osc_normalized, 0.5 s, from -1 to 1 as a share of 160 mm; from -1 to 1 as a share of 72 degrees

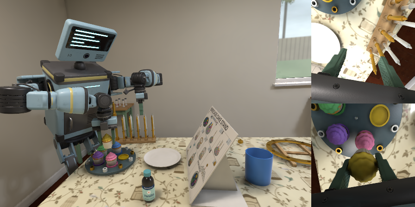R 450 -82 149, -1 0 -100, 62 78 -1, 49. L 404 204 231, 0 0 -100, -71 71 1, 66. Base. Camera 1138 -480 470, -66 73 -19, 75 66 -6

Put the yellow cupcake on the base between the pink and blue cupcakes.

[-0.085, 0.494, -0.240, 0.001, -0.003, -0.080, 0.12, 0.000, 0.000, 0.000, 0.000, 0.000, 0.000, -0.19, 0.000, 0.000, 0.000]
